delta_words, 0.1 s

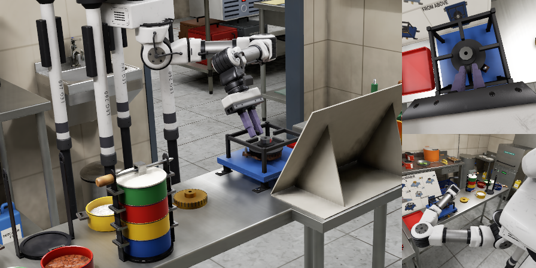R 121 648 1804, 33 84 -43, -79 0 -61, 16. Camera 760, -2 34 94, 100 5 0

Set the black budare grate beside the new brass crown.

R right 0 close 16
